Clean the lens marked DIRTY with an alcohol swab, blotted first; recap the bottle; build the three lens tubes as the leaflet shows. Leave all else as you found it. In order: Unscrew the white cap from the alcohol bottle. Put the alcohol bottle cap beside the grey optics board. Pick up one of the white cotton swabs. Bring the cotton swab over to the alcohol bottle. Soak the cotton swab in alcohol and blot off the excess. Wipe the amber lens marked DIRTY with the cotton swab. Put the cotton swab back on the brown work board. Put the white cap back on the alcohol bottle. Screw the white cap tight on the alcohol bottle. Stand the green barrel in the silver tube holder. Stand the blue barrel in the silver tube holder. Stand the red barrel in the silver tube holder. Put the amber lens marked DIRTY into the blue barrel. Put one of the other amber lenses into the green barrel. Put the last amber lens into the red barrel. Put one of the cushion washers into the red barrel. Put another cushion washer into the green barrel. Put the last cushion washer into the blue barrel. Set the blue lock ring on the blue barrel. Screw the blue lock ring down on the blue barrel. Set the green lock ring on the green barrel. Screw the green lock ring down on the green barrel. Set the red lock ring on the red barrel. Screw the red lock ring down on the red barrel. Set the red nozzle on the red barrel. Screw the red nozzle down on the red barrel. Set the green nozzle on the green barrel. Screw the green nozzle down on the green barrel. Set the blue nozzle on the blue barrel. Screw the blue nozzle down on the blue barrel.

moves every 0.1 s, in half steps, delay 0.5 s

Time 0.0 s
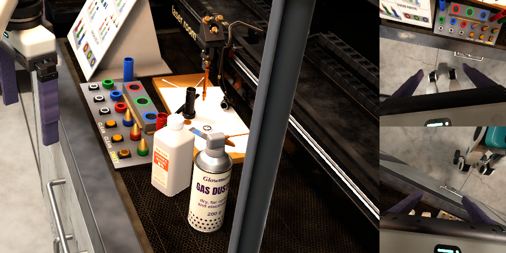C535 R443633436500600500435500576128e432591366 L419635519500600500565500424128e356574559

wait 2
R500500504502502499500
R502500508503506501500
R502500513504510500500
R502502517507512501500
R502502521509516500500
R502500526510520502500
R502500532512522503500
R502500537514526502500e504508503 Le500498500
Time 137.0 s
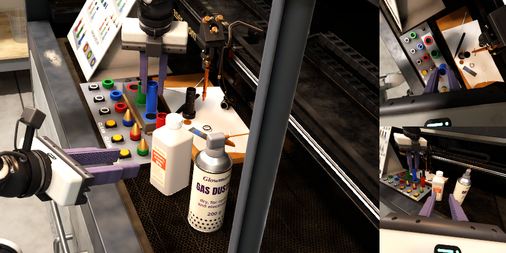C535 R483649433566537565570500429041e408609322 L490658508500598522600500502024e442588551

L500516496492500502500
L499516498494500501500
L500510500
hold
hold
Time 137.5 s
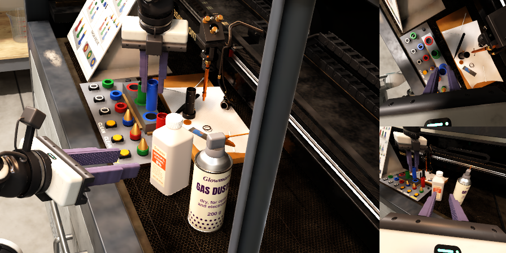C535 R483649433566537565570500429041e408609322 L490657508500598522600500502024e442588551

L500500500
hold
hold
L500504500
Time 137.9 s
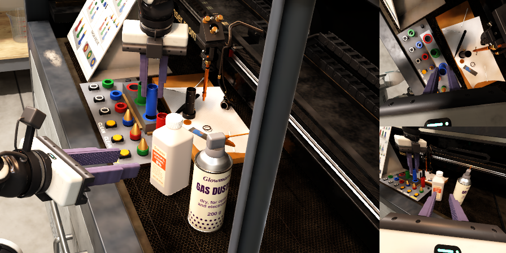C535 R483649433566537565570500429041e408609322 L490660508499598518600500502024e442590553

L500510500
L500512500
L500510500
L500510500
L500512500
L500512500
L500510500
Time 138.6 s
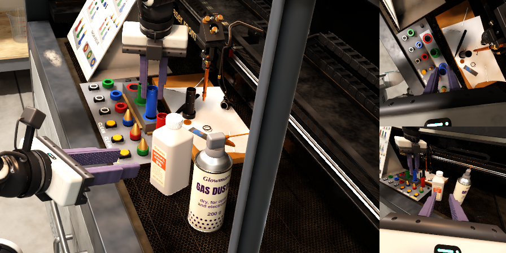C535 R483649433566537565570500429041e408609322 L490661508499598518600500502024e442590553

L500510500
L500510500
L500510500
L500510500500500500512
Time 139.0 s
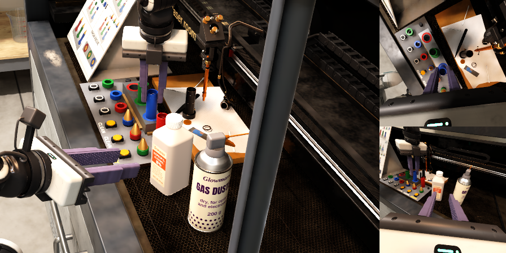C535 R483649433566537565570500429041e408609322 L490663508499598518600500502024e442591553

hold
L500502500
hold
hold
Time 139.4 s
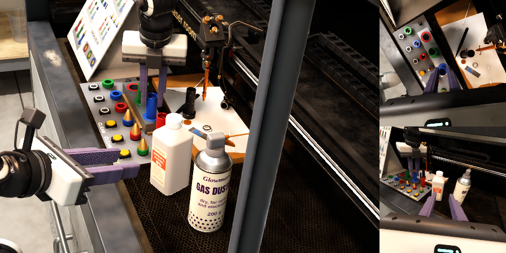C535 R483649433566537565570500429041e408609322 L490666508499598518600500502024e442593553

hold
L500492500
L500484500
L500472500
